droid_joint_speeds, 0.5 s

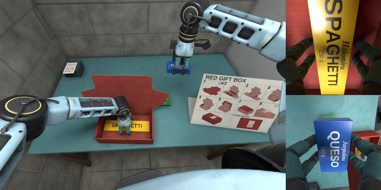R joints 96 57 -91 96 -86 94 61, 497 -283 1125, 0 0 -100, -93 37 0, 45, tips 19 -31 130, 19 31 131, -19 31 131, -19 -30 131. L joints 75 4 -122 74 -98 55 60, 420 -2 819, 0 0 -100, 96 -28 0, 76, tips 19 46 131, 19 -46 131, -19 -46 131, -19 46 131. Torso joints 817. Base. Head -15 54. Camera 125 -21 1507, 57 -15 -81, -26 -97 0

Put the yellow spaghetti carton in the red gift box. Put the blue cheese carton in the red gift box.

[-0.03, 0.39, 0.04, 0.87, 0.02, -0.02, 0.36, 0.72, 0.000, 0.000, 0.000, 0.000, 0.000, 0.000, 0.000, 0.000, 0.000, 0.000, 0.000, 0.000, 0.25, 0.13, 0.09, 0.34, 0.07, 0.16, 0.10, 0.31, 0.000, 0.000, 0.000, 0.000, 0.000, 0.000, 0.000, 0.000, 0.000, 0.000, 0.000, 0.000, 0.003, 0.000, 0.000, 0.000, 0.00, 0.00]
